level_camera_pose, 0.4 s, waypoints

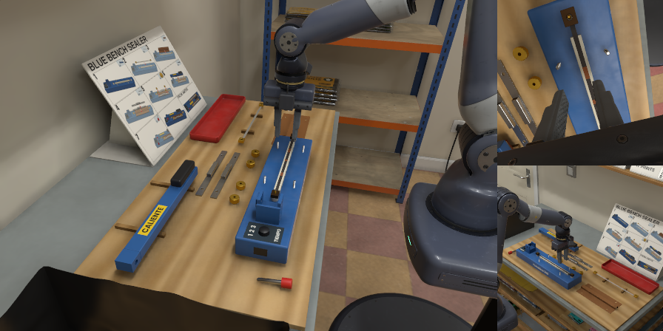R 100 422 808, 1 100 0, 97 -1 -24, 31. Base. Camera 1408, 1 54 84, 100 -2 0
R525606452501600500597499476031 B500500500

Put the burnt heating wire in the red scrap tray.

R517604414501600500597499476031
